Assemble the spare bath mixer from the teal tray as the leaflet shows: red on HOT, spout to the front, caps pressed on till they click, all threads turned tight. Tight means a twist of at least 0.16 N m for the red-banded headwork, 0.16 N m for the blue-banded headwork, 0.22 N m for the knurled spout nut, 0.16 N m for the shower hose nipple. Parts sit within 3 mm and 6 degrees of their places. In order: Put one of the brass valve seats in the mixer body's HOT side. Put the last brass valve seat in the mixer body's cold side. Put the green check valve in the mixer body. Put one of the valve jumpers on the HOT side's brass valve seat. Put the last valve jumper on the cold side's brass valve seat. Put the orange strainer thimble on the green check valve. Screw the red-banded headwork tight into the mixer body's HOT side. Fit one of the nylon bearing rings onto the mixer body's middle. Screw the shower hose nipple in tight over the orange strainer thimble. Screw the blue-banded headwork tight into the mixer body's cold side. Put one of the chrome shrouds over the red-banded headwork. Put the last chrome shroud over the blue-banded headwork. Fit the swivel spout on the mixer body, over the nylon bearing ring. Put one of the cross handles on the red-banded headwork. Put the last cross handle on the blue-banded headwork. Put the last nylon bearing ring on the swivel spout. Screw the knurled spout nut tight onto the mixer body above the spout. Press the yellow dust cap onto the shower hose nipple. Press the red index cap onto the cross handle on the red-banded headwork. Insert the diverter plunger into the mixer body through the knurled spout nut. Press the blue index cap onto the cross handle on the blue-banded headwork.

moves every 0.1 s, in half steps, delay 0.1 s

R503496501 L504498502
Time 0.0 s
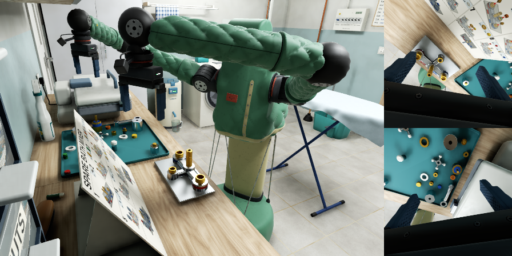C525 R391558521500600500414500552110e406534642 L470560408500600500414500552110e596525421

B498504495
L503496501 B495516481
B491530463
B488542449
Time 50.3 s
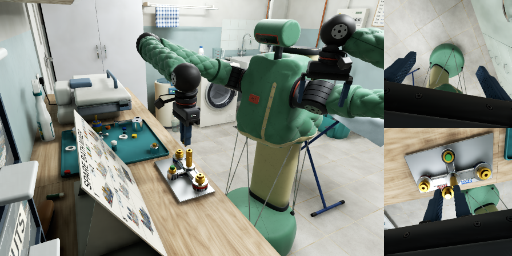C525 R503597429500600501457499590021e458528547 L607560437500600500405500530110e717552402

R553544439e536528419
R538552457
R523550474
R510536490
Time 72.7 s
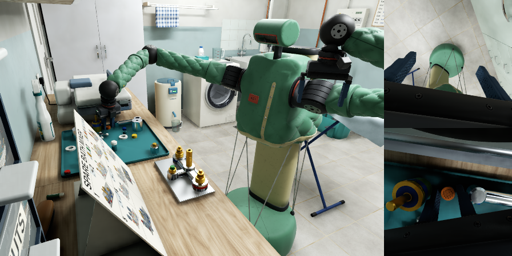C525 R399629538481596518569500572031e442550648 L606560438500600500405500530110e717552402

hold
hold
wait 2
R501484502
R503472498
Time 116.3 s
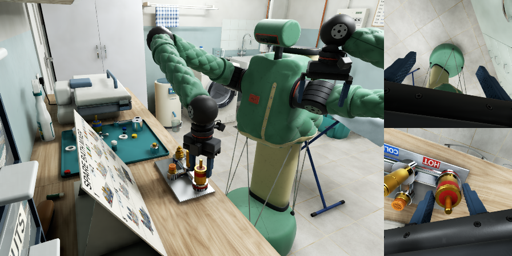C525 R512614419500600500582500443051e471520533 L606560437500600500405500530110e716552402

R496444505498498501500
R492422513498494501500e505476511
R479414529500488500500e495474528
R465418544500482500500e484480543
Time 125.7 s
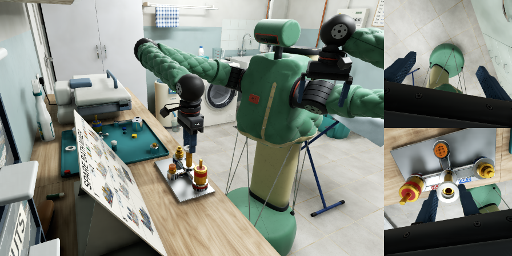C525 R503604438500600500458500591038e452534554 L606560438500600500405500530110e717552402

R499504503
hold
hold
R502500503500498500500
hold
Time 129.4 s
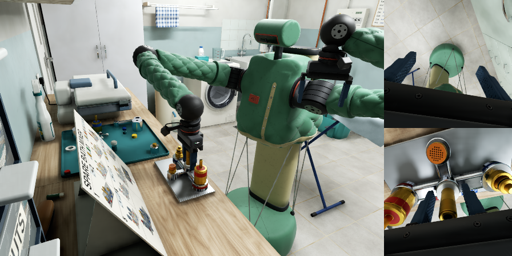C525 R503620439500600500457500591049e451542552 L607560438500600500405500530110e717552402

R501470504
R501444504
R499424506
R490412514e505466514
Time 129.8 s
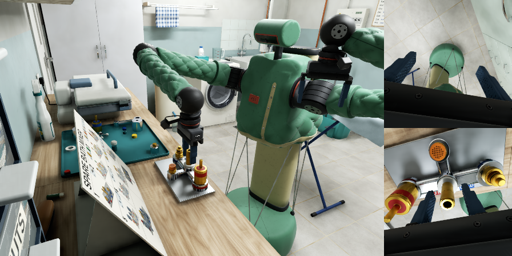C525 R503610439500600500458500591049e451537554 L607560438500600500405500530110e717552402

R479412526e501464526
R465424541
R453444555
R442466567
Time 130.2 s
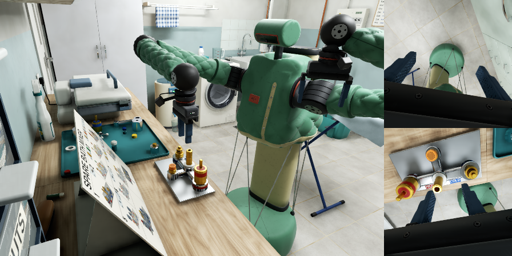C525 R496594447500600500457500590049e449531565 L607560438500600500405500530110e717552402

R436484576e475506576
R433504578e474514579
R434518577e475524576
R436534576e475532573
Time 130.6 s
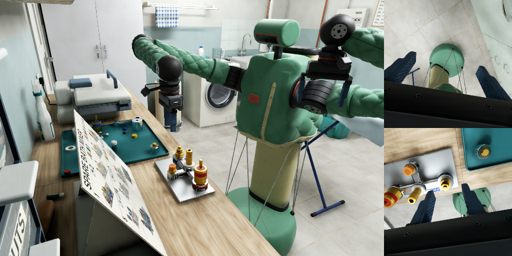C525 R481595463500600500457500590049e443533584 L607560438500600500405500530110e717552402

R440542571e478538566
R447552564e483536556
R453560555
R469558539
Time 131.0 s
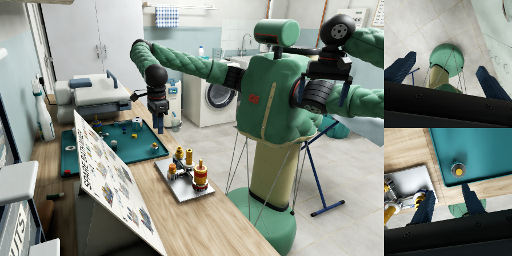C525 R469606476500600500457500590049e439540599 L606560438500600500405500530110e717552402

R479552526
R492536513
R497524507
R499508503
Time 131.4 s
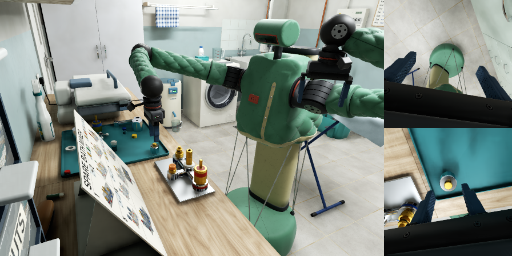C525 R466615480500600500457500590049e438545602 L606560437500600500405500530110e717552402

hold
hold
R499504503
R499516503
R501530504
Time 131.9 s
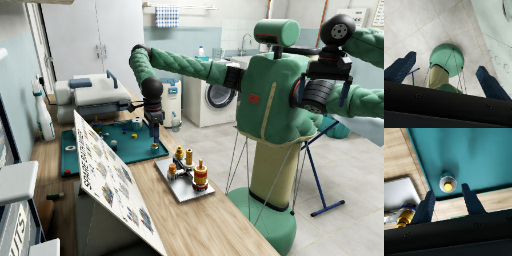C525 R466617480500600500458500591049e437546602 L607560438500600500405500530110e717552402

R502538503e496516488
R501534502
R499526503498500501500
R499518503
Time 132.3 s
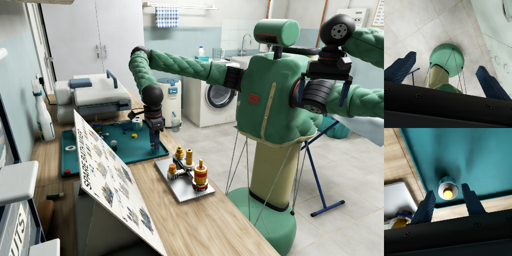C525 R466624480500600500457500591049e437549601 L606560438500600500405500530110e717552402

R502510503
hold
hold
R499498503500500500460
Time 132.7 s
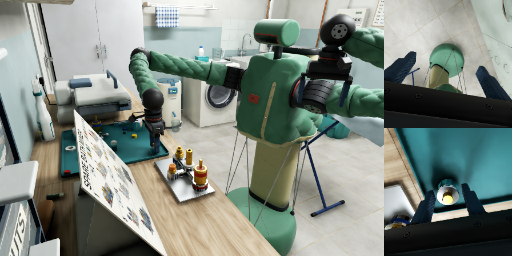C525 R466627480500600500457500591049e437550601 L607560438500600500405500530110e717552402

R499498503500500500460
R499498503500500500460
R499496503500500500461
hold
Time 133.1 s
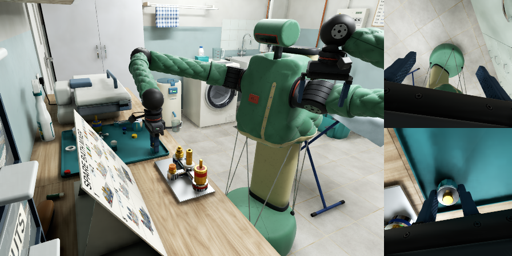C525 R466627480500600500457500591036e437550601 L606560438500600500405500530110e717552402

R501496502
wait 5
R499484503
R502468499
R506444488
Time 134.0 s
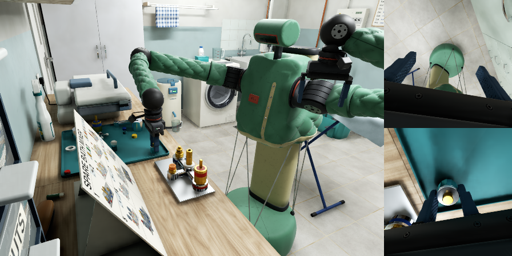C525 R466626480500600500457500591036e437549601 L606560438500600500405500530110e717552402

R513426476e510466469
R522420455
R532426434
R538442418
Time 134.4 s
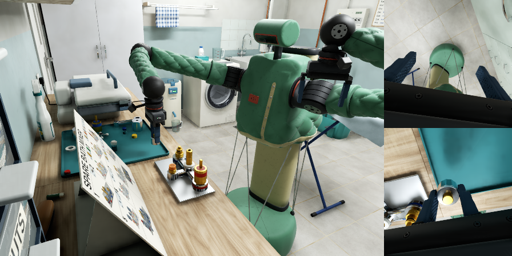C525 R470610472500600500457500590036e440541591 L607560438500600500405500530110e717553402

R539458412e523480399
R544472409e526486394
R544484409e529494395
R544498406e532502392
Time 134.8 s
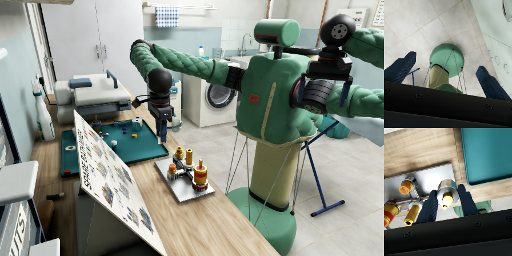C525 R479602452500600501457499591036e445536570 L606560437500600500405500530110e717552402

R539510412
R531526432
R521534454
R511530478
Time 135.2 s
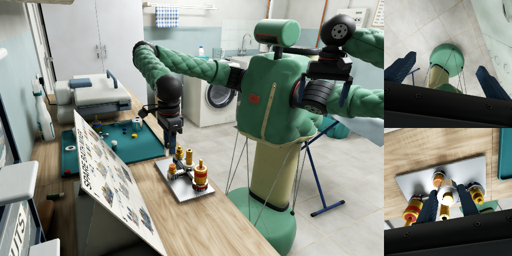C525 R487606434500600501458499591036e451539554 L607560437500600500405500530110e717552402

R505520494
R501508502
hold
hold
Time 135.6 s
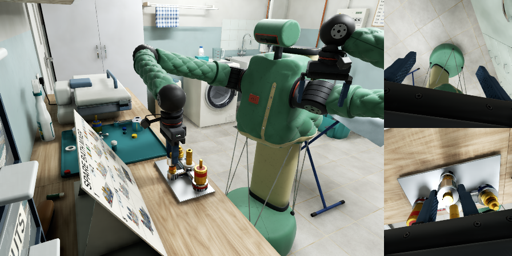C525 R488611432500600500457500591036e451541552 L606560438500600500405500530110e717552402

hold
R499502503
R499506503
R501506502
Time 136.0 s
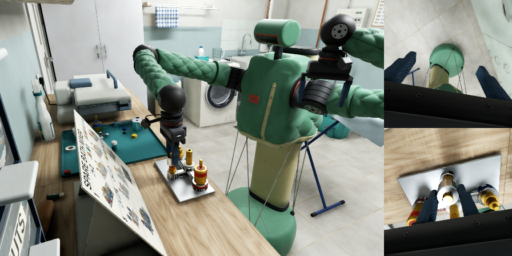C525 R488611432500600500457500590036e451541552 L607560437500600500405500530110e717552402

R502504503
R501504504
R499504503
hold
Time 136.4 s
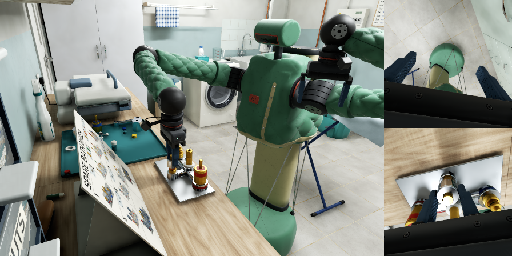C525 R488613432500600500457500591036e450542552 L607560438500600500405500530110e717552402

hold
hold
R501502504
R501508504
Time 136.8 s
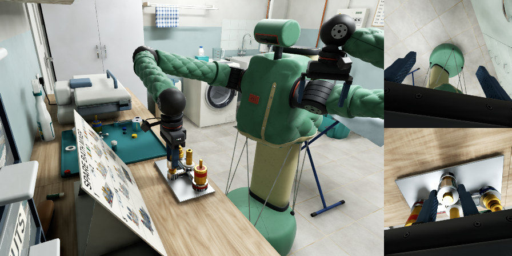C525 R488614432500600500457500591036e450542552 L607560438500600500405500530110e717552402

R499512503
R501512502
R501512502
R499508503500504500500
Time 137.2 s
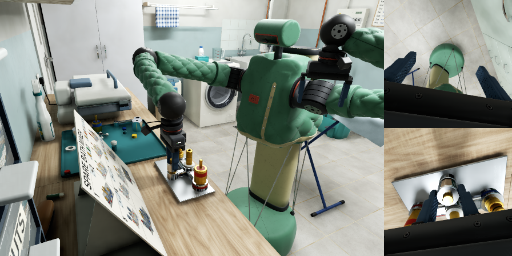C525 R488617432500600500457500591036e450544552 L606560438500600500405500530110e717552402

R499502503500522500500e505500489
R499500503498546501500
R499500503498574501500
R499500503500596500500e511486488
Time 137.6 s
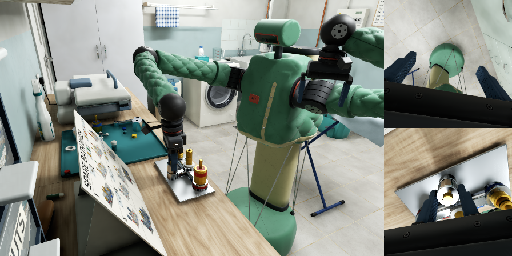C525 R488618432500600500489500599036e451542551 L607560438500600500405500530110e717552402

R499500503499606498500
R501500502498606501500
R499500503500608500500e514478485
R499500503500606500500
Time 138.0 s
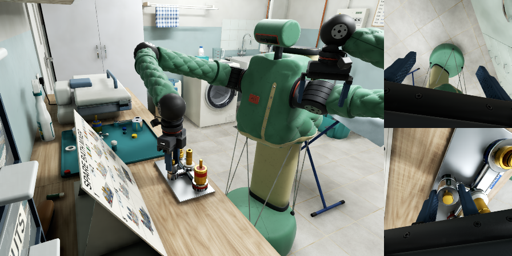C525 R488618432500600500563500577036e453536551 L606560438500600500405500530110e717552402

R499500503500608500500
R499500503500606500500
R499500503500606500500e517476483
R499500503500608500500
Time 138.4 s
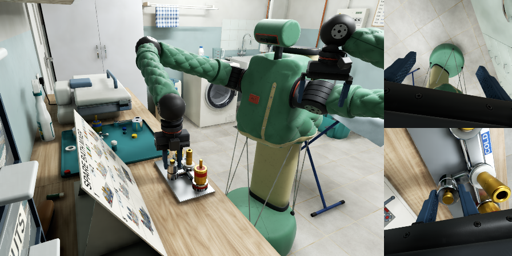C525 R488618432500600500600500507036e456530550 L606560438500600500405500530110e717552402

R499500503500606500500
R499500503500606500500e522472480
R499500503500606500500
R499500503500608500500
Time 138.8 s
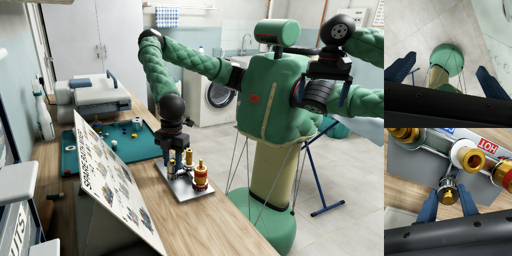C525 R488618432500600500574500433036e460522549 L607560438500600500405500530110e717552402

R499500503500606500500
R499500503500604500500e532468476
R499500503500606500500
R499500503500606500500
